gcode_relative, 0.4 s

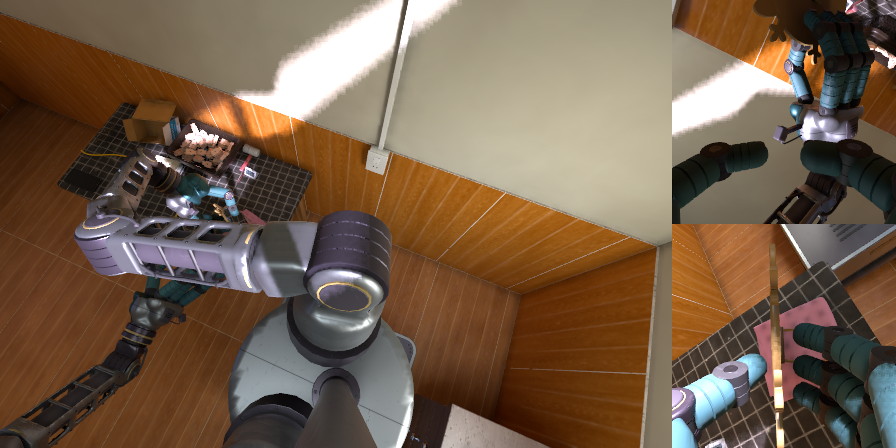R 568 -355 160, -54 -7 -84, 43 83 -35, 27, tips 0 -33 231, 37 22 234, 0 22 234, -37 23 234. L 558 -153 309, 6 -100 -4, 89 7 -45, 30, tips 0 31 208, 37 -162 209, 0 -28 210, -37 -162 209. Camera 0 -52 1361, 14 -34 -93, -92 -39 0

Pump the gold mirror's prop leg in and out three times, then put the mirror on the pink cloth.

T1 G91 G1 X19.7 Y2.9 Z33.1 A0.0 B0.0 C0.0 S56.5
T1 M100 (thumb) 0.0 -12.8 0.7
T1 M100 (index) 0.0 17.0 0.1
T1 M100 (middle) 0.0 16.4 0.3
T1 M100 (ring) 0.0 16.4 0.3
T2 G91 G1 X0.0 Y0.0 Z0.0 A0.0 B0.0 C0.0 S30.3
